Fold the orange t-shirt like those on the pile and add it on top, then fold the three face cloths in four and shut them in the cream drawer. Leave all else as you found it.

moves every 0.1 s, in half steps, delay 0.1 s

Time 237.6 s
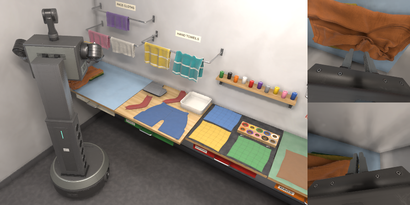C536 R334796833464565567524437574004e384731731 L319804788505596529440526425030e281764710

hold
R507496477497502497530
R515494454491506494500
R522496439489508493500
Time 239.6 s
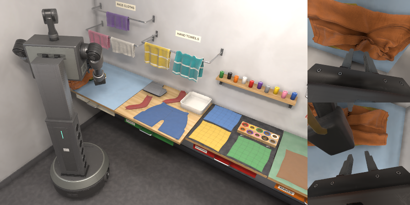C536 R352794775495589545533459585034e392768695 L319804788505596529440526425030e281764710

L491504494496490501500
L480510487491480502500
L475514484487472501500
L473514484487472501500
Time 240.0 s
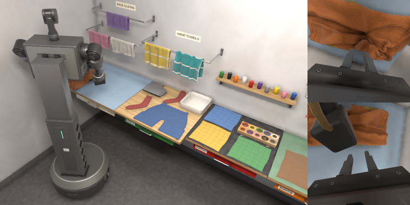C536 R352794775495589545533459585034e391768695 L318805787503596527445524420030e282764709

L473514484487470503500
L475514482487472503506
L479514485487470501500
L484516490488468497500
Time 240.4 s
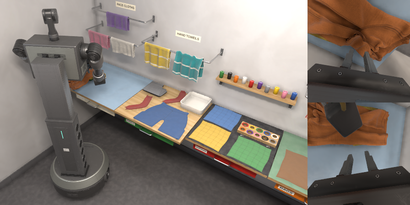C536 R352795775495589545533459585034e391768695 L312808784497598518462515409030e283765708

L489516493490468498500
L489516493490468498500
L489514493490468498500
L489514493488468497500
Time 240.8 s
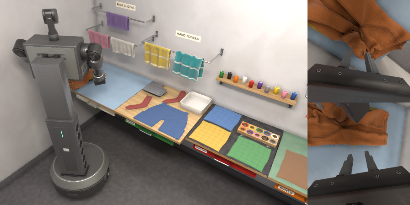C536 R352795775495589545533459585034e391768695 L310812782496599509483508402036e284764708

L493510496492478498500
hold
L500500500500498500500
hold
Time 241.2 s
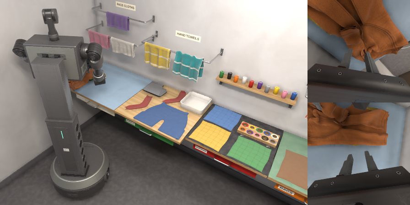C536 R352795775495589545533459585034e391768695 L308814781496600503499503400036e284764708

hold
L507526495496494499500
L512548492493490496500
L510548494495492497500
L504528499
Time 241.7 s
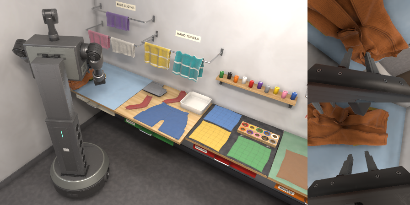C536 R352795775495589545533459585034e391768695 L309819780497600500503500400036e284764709

L500516500
L500514498
L500516500
L500516500
